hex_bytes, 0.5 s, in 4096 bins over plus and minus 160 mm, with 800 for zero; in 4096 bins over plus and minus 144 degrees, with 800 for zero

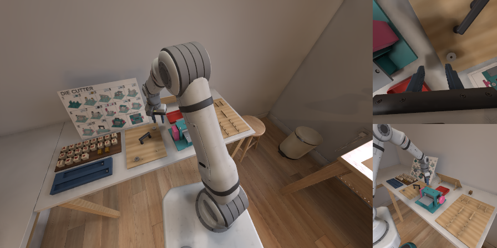R -171 569 527, 0 100 0, -100 0 3, 40. Base. Camera 657, 0 75 66, 100 0 0

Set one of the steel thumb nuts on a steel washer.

8159B996B7FC801769A1C800800800
